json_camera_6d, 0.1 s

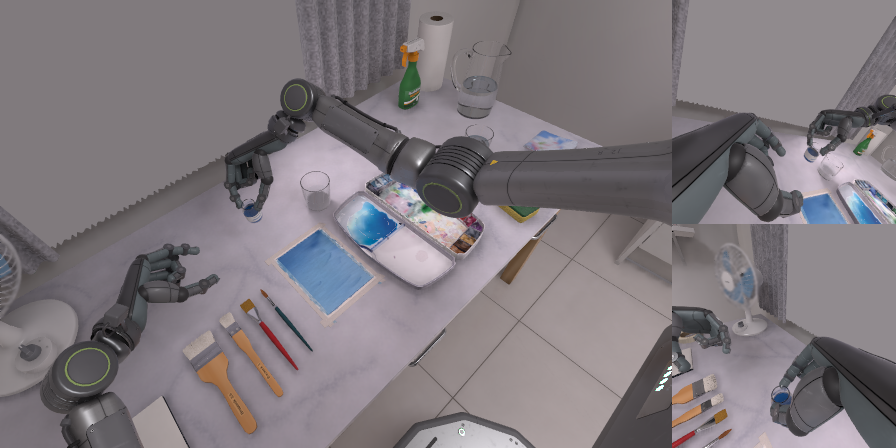R -191 -47 770, -7 94 33, -98 -13 17, 13, tips 17 34 147, 18 76 149, 8 54 75, -12 51 67, -26 50 61. L -254 78 661, 68 -18 71, 62 65 -44, 38, tips 18 -17 148, 18 -94 149, 7 -52 88, -11 -48 78, -26 -47 70. Camera 728, -6 -63 -78
{"right": {"position": [-0.191, -0.047, 0.770], "rotation": [-0.201, 0.315, -0.928, -0.977, -0.129, 0.167], "gripper": 0.013, "thumb": [0.017, 0.034, 0.147], "index": [0.018, 0.076, 0.149], "middle": [0.008, 0.054, 0.075], "ring": [-0.012, 0.051, 0.067], "little": [-0.026, 0.050, 0.061]}, "left": {"position": [-0.254, 0.078, 0.661], "rotation": [0.381, -0.743, -0.550, 0.624, 0.646, -0.441], "gripper": 0.038, "thumb": [0.018, -0.017, 0.148], "index": [0.018, -0.094, 0.149], "middle": [0.007, -0.052, 0.088], "ring": [-0.011, -0.048, 0.078], "little": [-0.026, -0.047, 0.070]}}

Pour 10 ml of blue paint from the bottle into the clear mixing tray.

{"right": {"position": [-0.202, -0.020, 0.808], "rotation": [-0.350, 0.223, -0.910, -0.913, -0.296, 0.279], "gripper": 0.000, "thumb": [0.019, 0.046, 0.144], "index": [0.020, 0.064, 0.145], "middle": [0.008, 0.053, 0.075], "ring": [-0.012, 0.052, 0.066], "little": [-0.026, 0.050, 0.061]}, "left": {"position": [-0.292, 0.116, 0.618], "rotation": [0.384, -0.778, -0.498, 0.634, 0.614, -0.470], "gripper": 0.038, "thumb": [0.018, -0.017, 0.148], "index": [0.018, -0.094, 0.149], "middle": [0.007, -0.052, 0.088], "ring": [-0.011, -0.048, 0.078], "little": [-0.026, -0.047, 0.070]}}
